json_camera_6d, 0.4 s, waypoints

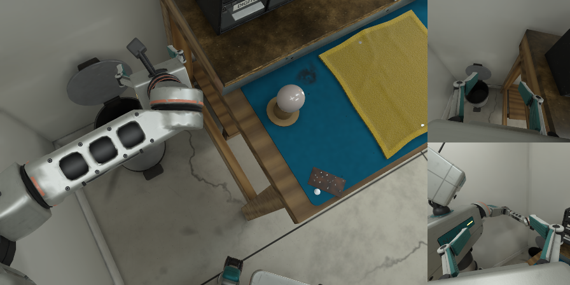R 417 86 219, -100 7 3, -6 -98 21, 144. L -148 -180 730, -34 -49 80, 91 -40 14, 106. Camera 1602, 3 -28 -96
{"right": {"position": [0.417, 0.086, 0.219], "rotation": [-0.042, -0.204, -0.978, -0.059, -0.977, 0.207], "gripper": 0.144}, "left": {"position": [-0.148, -0.180, 0.730], "rotation": [-0.246, -0.777, -0.579, 0.907, -0.395, 0.144], "gripper": 0.106}}

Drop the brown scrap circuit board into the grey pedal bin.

{"right": {"position": [0.417, 0.086, 0.219], "rotation": [-0.043, -0.204, -0.978, -0.058, -0.977, 0.207], "gripper": 0.144}, "left": {"position": [-0.014, -0.104, 0.667], "rotation": [-0.134, -0.799, -0.587, 0.974, -0.216, 0.072], "gripper": 0.106}}
